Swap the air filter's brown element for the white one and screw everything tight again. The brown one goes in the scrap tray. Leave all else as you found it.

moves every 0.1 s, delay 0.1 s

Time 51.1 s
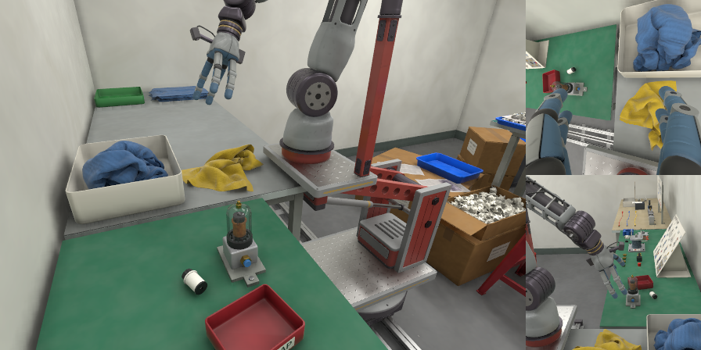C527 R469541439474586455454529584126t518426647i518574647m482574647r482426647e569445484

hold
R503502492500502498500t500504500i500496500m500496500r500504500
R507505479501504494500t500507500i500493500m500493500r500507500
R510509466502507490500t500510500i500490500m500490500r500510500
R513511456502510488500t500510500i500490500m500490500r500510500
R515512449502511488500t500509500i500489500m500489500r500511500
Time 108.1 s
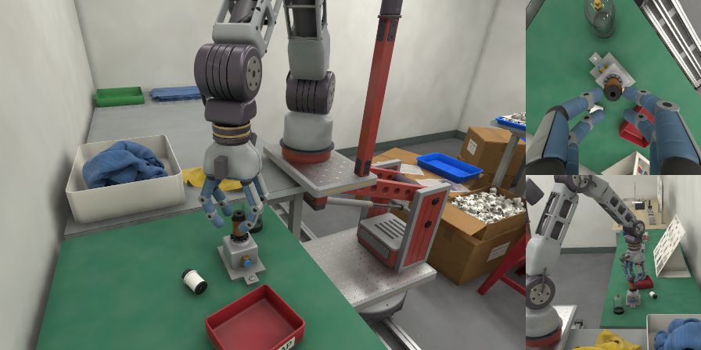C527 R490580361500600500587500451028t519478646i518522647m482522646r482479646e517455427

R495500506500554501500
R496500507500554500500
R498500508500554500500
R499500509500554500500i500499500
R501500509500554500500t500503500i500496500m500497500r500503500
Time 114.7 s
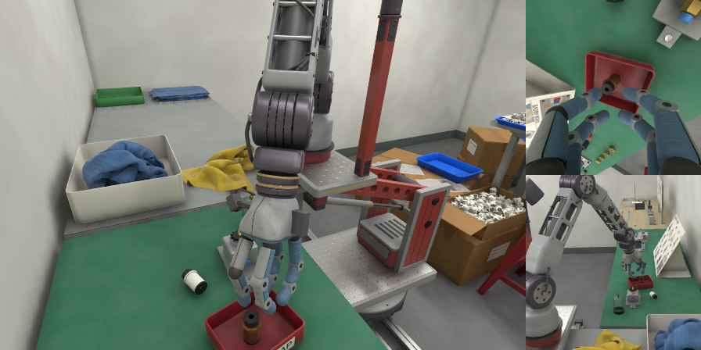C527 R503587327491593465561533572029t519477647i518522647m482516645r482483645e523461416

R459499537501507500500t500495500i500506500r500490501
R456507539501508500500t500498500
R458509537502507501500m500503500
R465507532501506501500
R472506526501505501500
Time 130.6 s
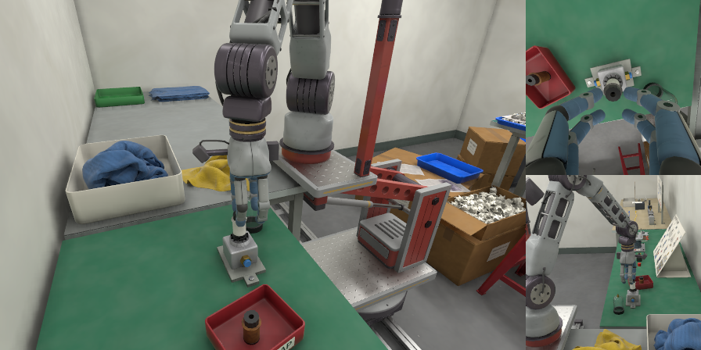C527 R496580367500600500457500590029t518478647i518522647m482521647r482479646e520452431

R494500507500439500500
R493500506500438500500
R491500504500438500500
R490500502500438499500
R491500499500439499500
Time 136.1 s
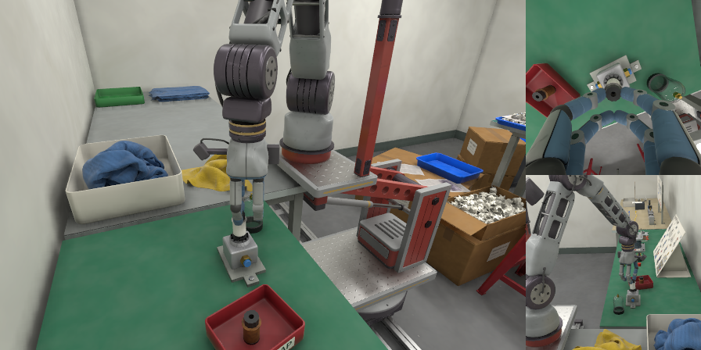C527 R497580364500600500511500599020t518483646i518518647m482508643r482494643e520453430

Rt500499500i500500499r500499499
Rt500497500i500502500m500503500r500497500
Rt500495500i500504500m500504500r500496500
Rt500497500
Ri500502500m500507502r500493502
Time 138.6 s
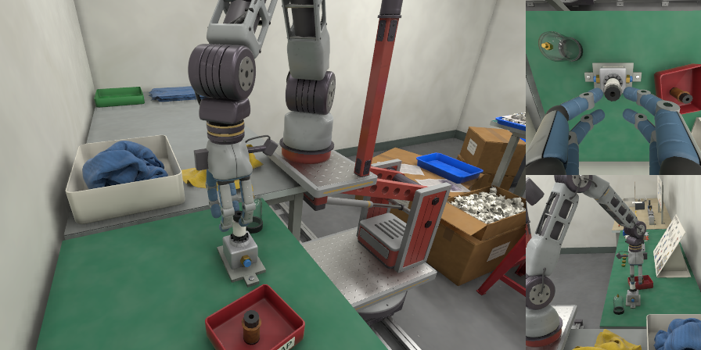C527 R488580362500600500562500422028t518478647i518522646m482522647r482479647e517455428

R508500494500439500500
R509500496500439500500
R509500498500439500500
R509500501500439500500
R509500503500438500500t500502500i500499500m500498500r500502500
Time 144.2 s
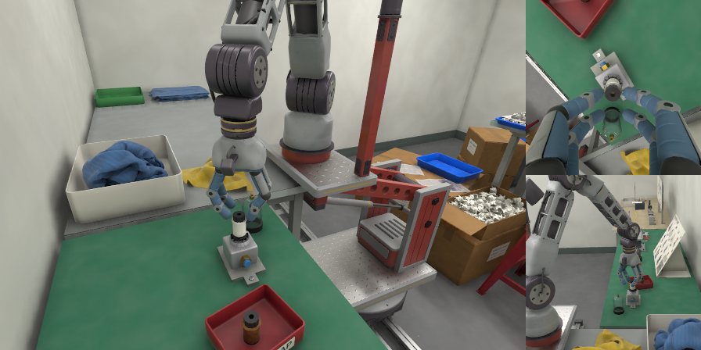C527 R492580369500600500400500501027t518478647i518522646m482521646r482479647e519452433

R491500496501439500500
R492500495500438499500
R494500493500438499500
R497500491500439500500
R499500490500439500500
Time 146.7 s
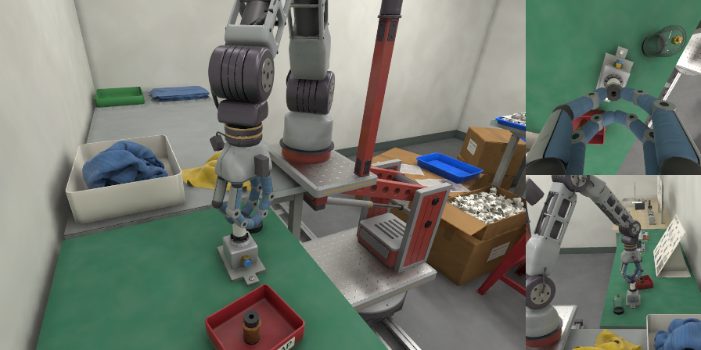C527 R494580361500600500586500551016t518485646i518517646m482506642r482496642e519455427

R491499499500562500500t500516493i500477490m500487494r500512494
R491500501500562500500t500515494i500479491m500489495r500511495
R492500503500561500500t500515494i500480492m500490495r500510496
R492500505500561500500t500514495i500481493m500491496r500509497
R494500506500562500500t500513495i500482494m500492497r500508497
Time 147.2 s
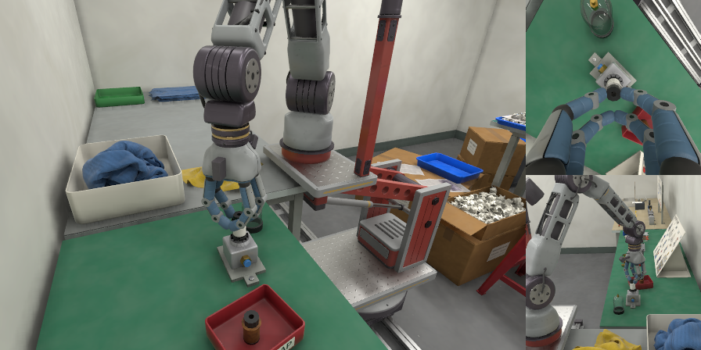C527 R489580361500600500584500445016t518485647i518517646m482506643r482495643e517455427

R495500507501562500500t500512495i500484494m500493497r500507497
R497500509501562500500t500512496i500486495m500495498r500505498
R499500509500562501500t500510496i501488496m500497499r500503499
R501500509500561501500t500509496i501490496m500498499r500501499
R503500509500561500500t500508497i501491497m500499500r500500499
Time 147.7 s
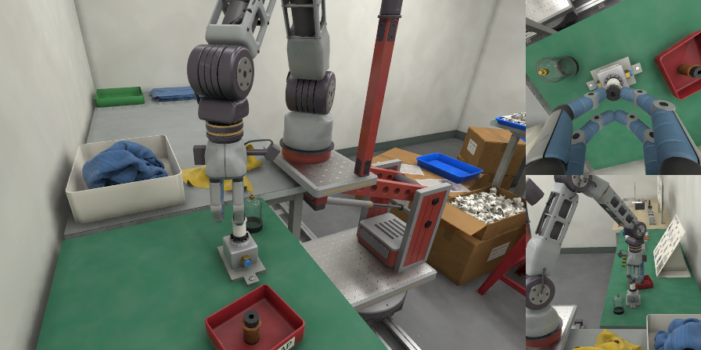C527 R488580365500600500486500401017t518484647i518517646m482508644r482495643e516454430

R505500508500562500500i501492497m500500499r500499500
R507500506500562501500i501491497m500499499r500501500
R508500504500561501500t501509496i500489496m500497498r500503499
R509500503500562500500t501510496m500496498r500504498
R509500501500562500500i500488495r500504498
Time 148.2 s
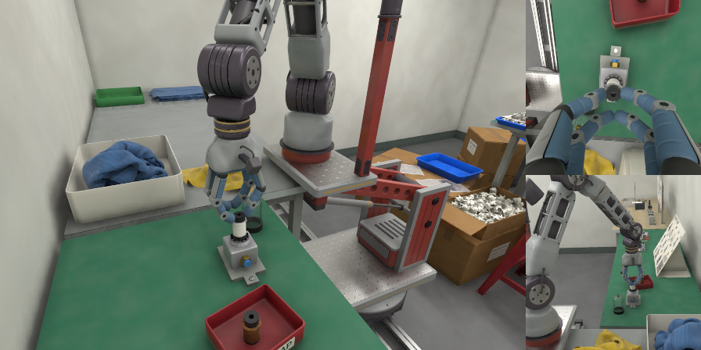C527 R491580369500600500405500469017t518484647i518517646m482508643r482494643e518452432

R509500499500562500500t500511496i500487495m500495498r500505498
R508500496500561500500t500512496i500486495m500494498r500505498
R508500495500561500500i501485495r500506498
R506500493500562501500
R505500492500562501500t500508496i500489496m500496498r500504498
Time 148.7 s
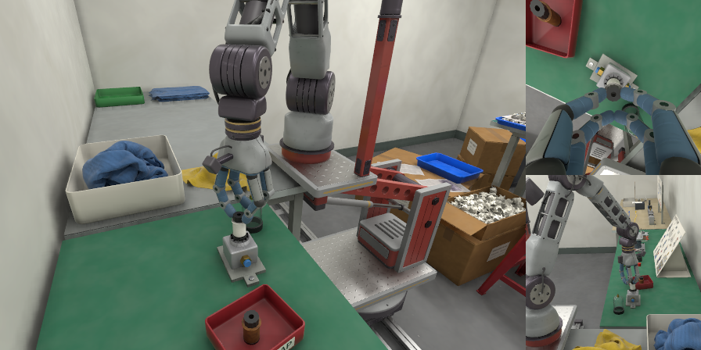C527 R495580368500600500423500564017t518484647i518517646m482507643r482495643e520452432

R503501491500562500500t500503499i500496499m500499499r500501499
R501500491500558500500t500499500i500500499m500501500r500499500
R500500495500537500500i500501500
R500500498500514500500t500499500m500501500r500499500
Rt500499500i500501500m500501500r500499500
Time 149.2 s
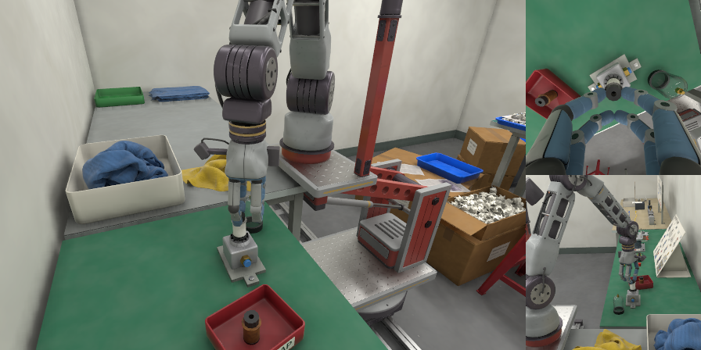C527 R497580364500600500511500599020t518483647i518519646m482508643r482494643e520453430

Rt500497500i500503500m500503500r500497500
Rt500495499i500506499m500508501r500490501
Rt500496499i500505500m500510502r500488502
Ri500503500m500509502r500489502
R500500501500496500500i500500501m500507502r500493502
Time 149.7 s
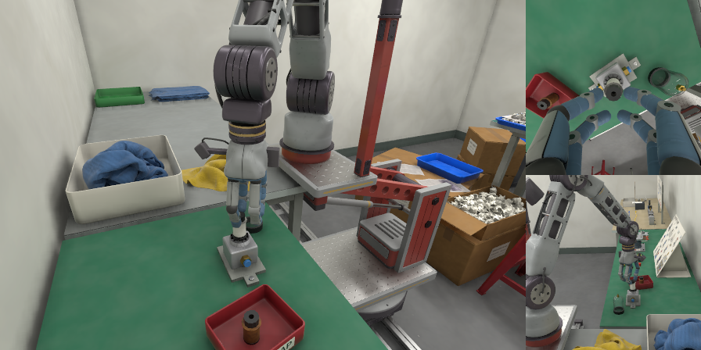C527 R497580364500600500513500599029t518478647i518523646m482515644r482486644e520453429

R500500504500477500500i500498500
R499500507500456500500r500497501
R498500508500446500500i500498500
R497500508500444500500
R495500507500443500500
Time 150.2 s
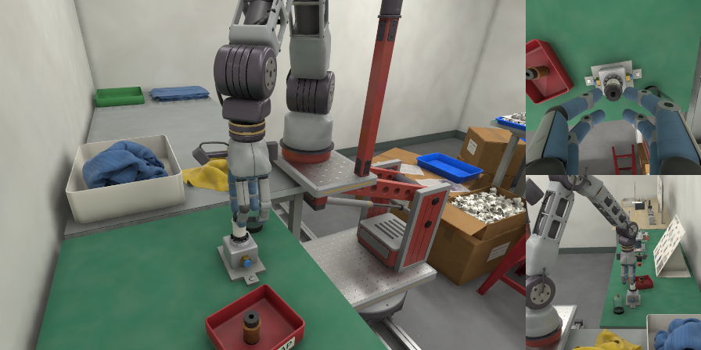C527 R496580366500600500461500592029t518478646i518523646m482521646r482479646e520452431

R493500506500443499500
R492500504500443499500
R492500503500443500500
R492500501500444500500
R491500499500444500500
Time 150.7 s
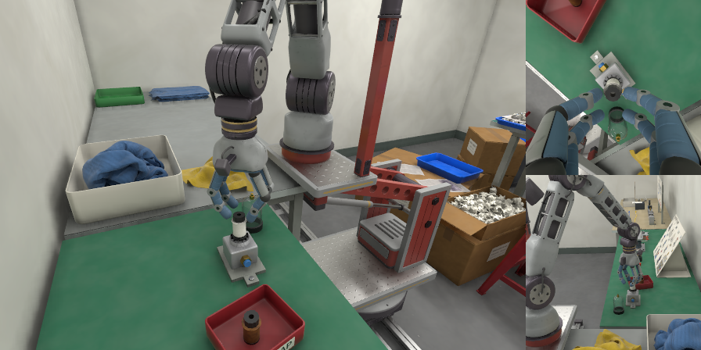C527 R493580369500600500401500513028t518478646i518522647m482521646r482478646e519452432

R491500497500443500500
R492500496500443500500
R494501494500443499500
R495500493500443499500t500501500i500498500m500499500r500501500
R496500492500443500500t500504500i500495500m500496500r500504500
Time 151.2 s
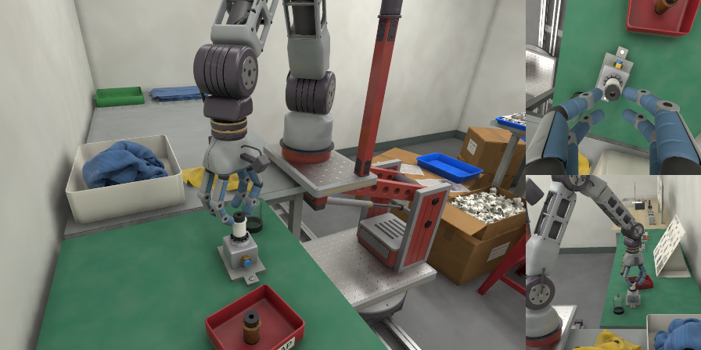C527 R488581367500600500446500416028t518478646i518522647m482521646r482478646e516454430

R498500492500447500500
R499500495500467500500t500504500i500495500m500496500r500504500
R500500498500488500500t500504500i500496500m500496500r500504500
R500500500t500504500i500499500m500496500r500504500
R500500500500500500500t500505499i500491497m500494498r500507498
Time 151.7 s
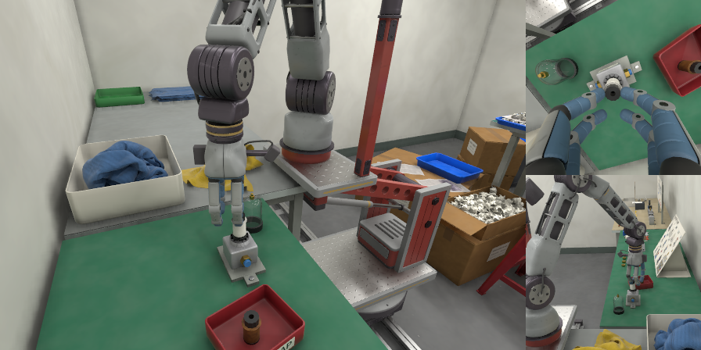C527 R487580364500600500504500400019t518482647i518517647m482516646r482483646e516454429

R500500501500503500500t500516492i500475488m500478489r500522489
R501500503500521500500t500526485i500461476m500466478r500535478
R501500506500540500500t500530483i500457472m500466477r500534477
R503500508500549500500t501530483i500457471m500470480r500530480
R504500507500551500500m500471481
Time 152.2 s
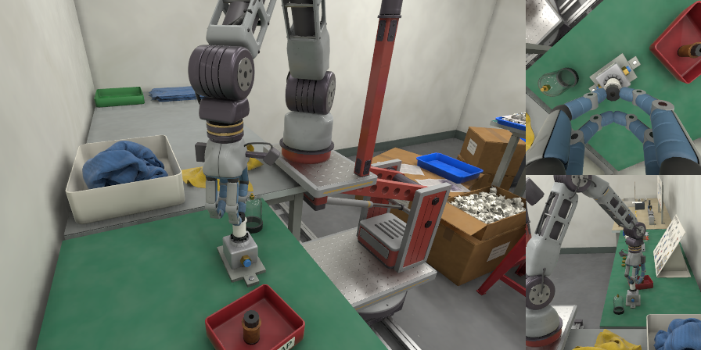C527 R488581366500600500467500406015t518484646i518516646m482505641r482495641e516454430

R505500506500552500500
R507500505500551500500
R507500504501551500500
R508500502501551500500
R508500500500552500500
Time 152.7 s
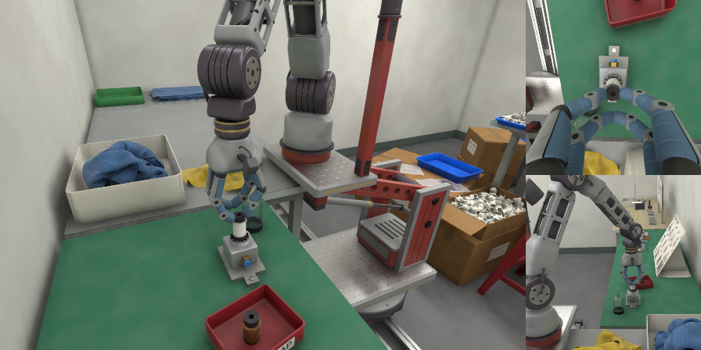C527 R490581369500600500407500462015t519484645i518516646m482505641r482495642e518452432

R508500499500550500500
R507500498500541500500
R505500498500532500500
R504500498500528499500
R503500497500527499500
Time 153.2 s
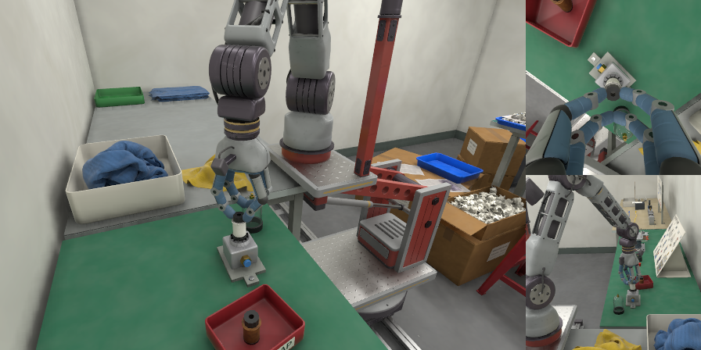C527 R494581369499600500408499540015t519485645i518516646m482505641r482495642e520452432

R503500497500527500500
R503500497500527500500
R503500497499527500500
R502500497499525500500
R501500498500516500500
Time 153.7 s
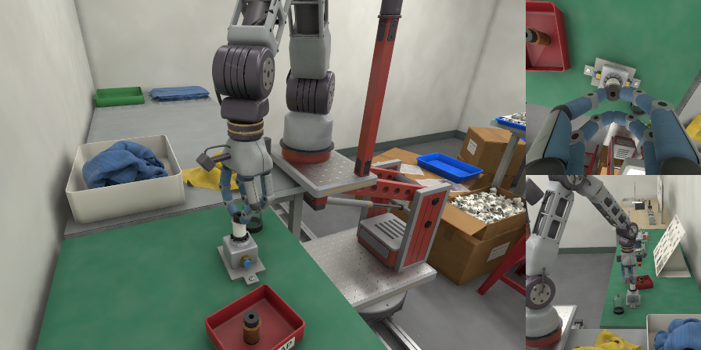C527 R496581368500600500442500581015t518484645i518516646m482505641r482495642e520452431

hold
hold
hold
R500500500
hold
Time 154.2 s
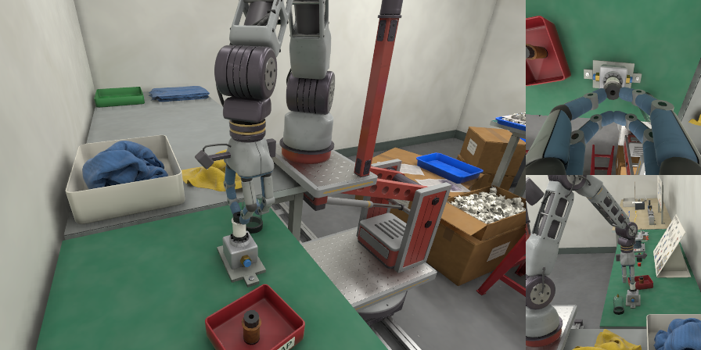C527 R497581367500600500450500586015t518484645i518515646m482505641r482495642e520452431

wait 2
R500500500
hold
Rm500472481r500529480
Ri500458473m500472480r500528480
Rm500474480r500526480
R500500500
hold
Rm500475482r500525481
Rm500476482r500524482
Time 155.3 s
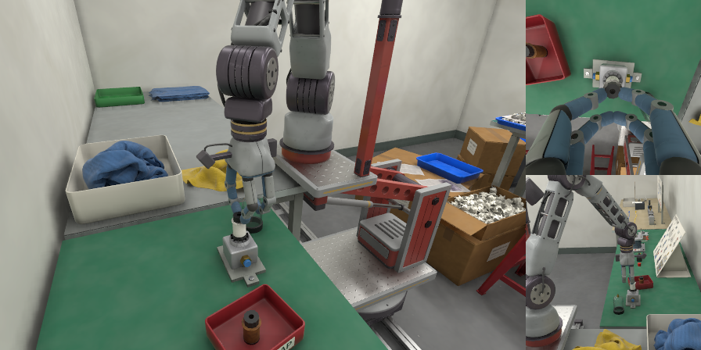C527 R497581368500600500449500586014t518485645i518514646m482505640r482495640e521452432

R499500499t500519491i500472486m500487490r500513490
R498500498t500503499i500495499m500503499r500497499
R497500498500501500500t500499500i500500501m500507501r500493501
R497500498i500500499m500507502r500493502
Rt500500499i500500499m500505501r500496501
Rt500500499m500502501
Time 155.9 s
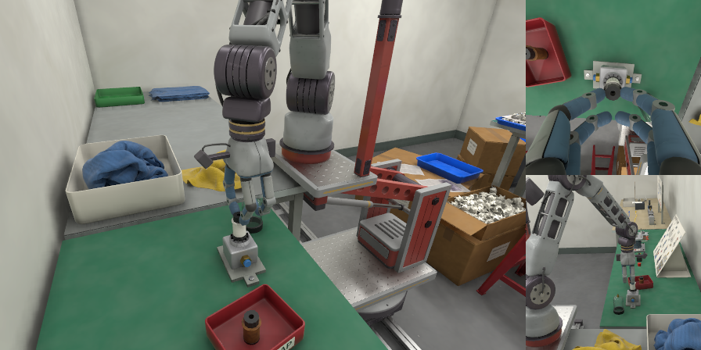C527 R496581367500600500450500587020t518482646i518518646m482511641r482488641e520452431

R500498500t500497499i500502499m500502500r500498500
R500491500t501491500i500508499m500511503r500489503
R500486502500493500500t501493501i500507500m500509504r500490504
R501486509500477500500t500493501i500508500m500513504r500487504
R501491515500461500500t500493501i500508501m500512503r500488503
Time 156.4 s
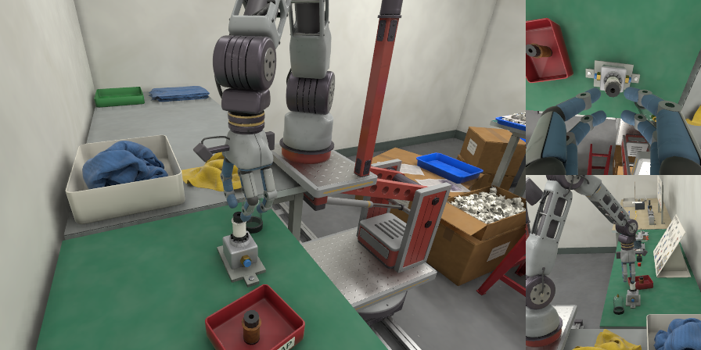C527 R496576368500600500438500579035t519474646i518525646m482521644r482478644e522450435

R501497519500449499500t500490501i500510501m500514502r500487502
R501501520500443499500i500509500m500512501r500489501
R501503521500441500500i500506500
R501503522500441500500
R501504522500440500500m500501500
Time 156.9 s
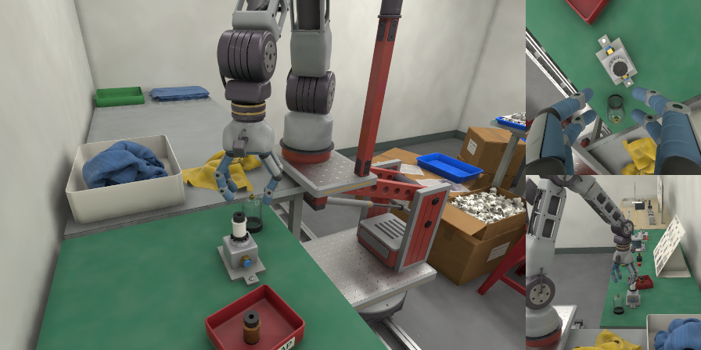C527 R496576379500600500401500490055t519464647i518535646m482536646r482465646e523447442

R501504521500440500500
R501504521500440500500
R501503521500441500500
R501503522501441500500
R501503518501449500500
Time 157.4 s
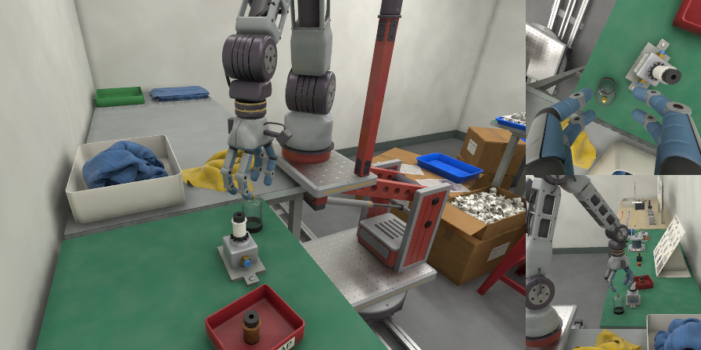C527 R497578391500600500463500407055t519464647i518535646m482536646r482464646e524445448

R501502510500471499500
R500501503
hold
hold
R500514500500490500500t500502499i500499500m500498500r500502500
